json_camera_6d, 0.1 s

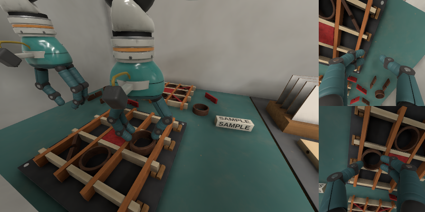R -37 57 244, -1 87 50, -99 -6 10, 39, tips 0 -28 145, 12 28 147, -12 28 147. L -243 -14 302, -1 86 51, -99 -6 9, 33, tips 0 25 145, 12 -25 147, -12 -25 147. Base. Head 10 30. Camera 1059, 0 -87 -50
{"right": {"position": [-0.037, 0.057, 0.244], "rotation": [-0.115, 0.497, -0.860, -0.993, -0.063, 0.097], "gripper": 0.039, "thumb": [0.000, -0.028, 0.145], "index": [0.012, 0.028, 0.147], "middle": [-0.012, 0.028, 0.147]}, "left": {"position": [-0.243, -0.014, 0.302], "rotation": [-0.111, 0.505, -0.856, -0.994, -0.062, 0.093], "gripper": 0.033, "thumb": [0.000, 0.025, 0.145], "index": [0.012, -0.025, 0.147], "middle": [-0.012, -0.025, 0.147]}, "base": [0.000, 0.000, 0.000], "head": [0.170, 0.525]}

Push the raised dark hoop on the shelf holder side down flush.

{"right": {"position": [-0.037, 0.057, 0.244], "rotation": [-0.115, 0.496, -0.860, -0.993, -0.063, 0.097], "gripper": 0.026, "thumb": [0.000, -0.024, 0.144], "index": [0.012, 0.025, 0.146], "middle": [-0.012, 0.025, 0.146]}, "left": {"position": [-0.243, -0.014, 0.302], "rotation": [-0.111, 0.505, -0.856, -0.994, -0.062, 0.093], "gripper": 0.033, "thumb": [0.000, 0.026, 0.145], "index": [0.012, -0.025, 0.147], "middle": [-0.012, -0.025, 0.146]}, "base": [0.000, 0.000, 0.000], "head": [0.170, 0.524]}
